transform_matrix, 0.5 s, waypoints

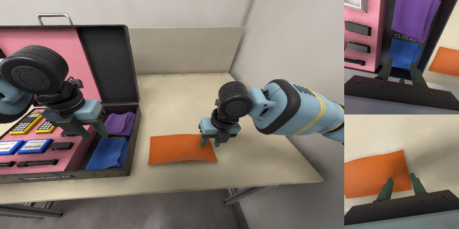R 446 -141 37, 0 5 -100, 6 -100 -5, 46. L 427 241 120, 1 0 -100, 7 -100 0, 46. Base. Head 0 45. Camera 218 0 420, 71 0 -71, 0 -100 0
right matrix: 0.998 0.063 0.003 0.446 0.063 -0.997 0.053 -0.141 0.007 -0.052 -0.999 0.037; gripper: 0.046
left matrix: 0.997 0.072 0.009 0.427 0.072 -0.997 -0.004 0.241 0.009 0.005 -1.000 0.120; gripper: 0.046
base: 0.000 0.000 0.000
head: 0.000 0.787

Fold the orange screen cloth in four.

right matrix: 0.997 0.072 0.003 0.447 0.072 -0.996 0.053 -0.141 0.007 -0.052 -0.999 0.010
